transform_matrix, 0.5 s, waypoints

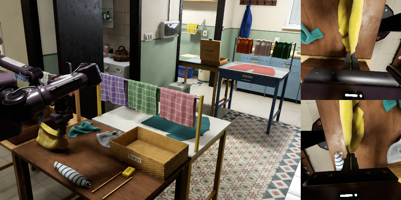R 377 -30 159, -1 1 -100, 100 1 -1, 3. L 378 189 160, -1 0 -100, -100 0 1, 4. Base. Camera -387 -1185 839, 75 56 -34, 61 -79 3
right matrix: -0.009 1.000 -0.005 0.377 1.000 0.009 0.006 -0.030 0.006 -0.005 -1.000 0.159; gripper: 0.003
left matrix: 0.002 -1.000 -0.006 0.378 -1.000 -0.002 -0.001 0.189 0.001 0.006 -1.000 0.160; gripper: 0.004
base: 0.000 0.000 0.000

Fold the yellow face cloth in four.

right matrix: 0.000 1.000 -0.006 0.378 1.000 0.000 0.005 -0.030 0.005 -0.006 -1.000 0.184; gripper: 0.000
left matrix: -0.001 -1.000 -0.005 0.378 -1.000 0.001 0.001 0.190 -0.001 0.005 -1.000 0.185; gripper: 0.002
